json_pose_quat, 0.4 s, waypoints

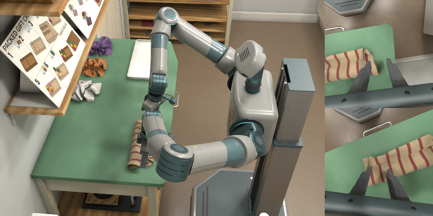R 493 -22 876, 18 -1 -98, 48 88 8, 44. L 492 208 876, 17 0 -98, 1 100 0, 44. Base. Camera 289 1256 2195, 8 -72 -69, -100 -10 -2
{"right": {"position": [0.493, -0.022, 0.876], "rotation": [0.087, 0.248, 0.965, 0.018], "gripper": 0.044}, "left": {"position": [0.492, 0.208, 0.876], "rotation": [0.087, 0.006, 0.996, 0.002], "gripper": 0.044}, "base": [0.000, 0.000, 0.000]}

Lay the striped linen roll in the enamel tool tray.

{"right": {"position": [0.512, 0.012, 0.883], "rotation": [0.045, 0.478, 0.877, 0.017]}, "left": {"position": [0.510, 0.261, 0.889], "rotation": [0.046, 0.007, 0.999, 0.003]}}
